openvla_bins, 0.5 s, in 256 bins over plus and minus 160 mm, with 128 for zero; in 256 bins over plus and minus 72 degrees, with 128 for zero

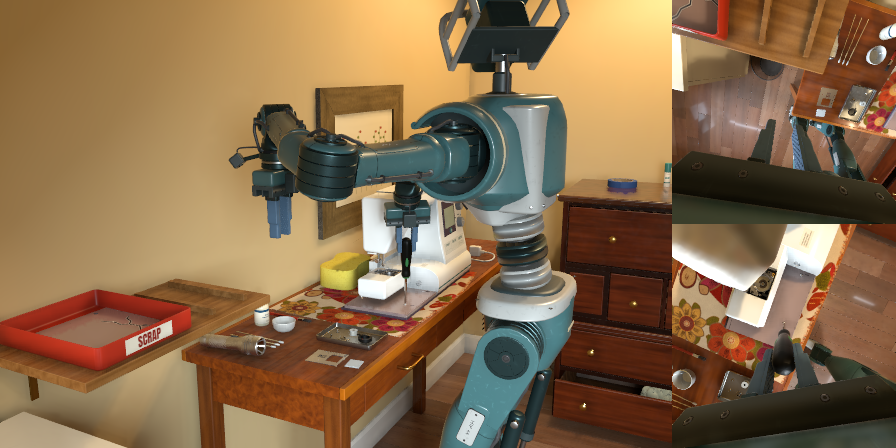R 181 58 1762, 3 89 46, 100 -7 6, 25. L -107 11 1318, 1 98 22, 48 -20 85, 24. Base. Camera 1382, -2 -98 -21

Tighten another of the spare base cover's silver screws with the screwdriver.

127 129 127 126 34 80 1 128 128 128 128 128 128 57 128 128 128
